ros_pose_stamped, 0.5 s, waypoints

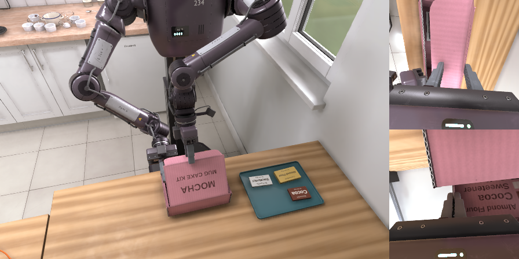R 520 -176 107, 98 -4 -19, 4 100 3, 2. L 502 -86 185, 42 0 -91, 91 0 42, 41. Base. Camera 989 -203 849, -66 18 -73, 24 97 2
right_pose: {position: {x: 0.5199, y: -0.1761, z: 0.1067}, orientation: {x: 0.028, y: 0.769, z: -0.001, w: 0.638}}
right_gripper: {position: 0.0020}
left_pose: {position: {x: 0.5016, y: -0.0856, z: 0.1845}, orientation: {x: 0.691, y: 0.690, z: 0.153, w: 0.153}}
left_gripper: {position: 0.0407}
base: {forward: 0.0000, left: 0.0000, turn_left: 0.000}

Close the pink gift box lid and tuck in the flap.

right_pose: {position: {x: 0.5200, y: -0.1756, z: 0.1072}, orientation: {x: 0.028, y: 0.773, z: -0.001, w: 0.634}}
right_gripper: {position: 0.0000}
left_pose: {position: {x: 0.5060, y: -0.0846, z: 0.1765}, orientation: {x: 0.690, y: 0.691, z: 0.151, w: 0.152}}
left_gripper: {position: 0.0411}
base: {forward: -0.0004, left: -0.0002, turn_left: 0.000}
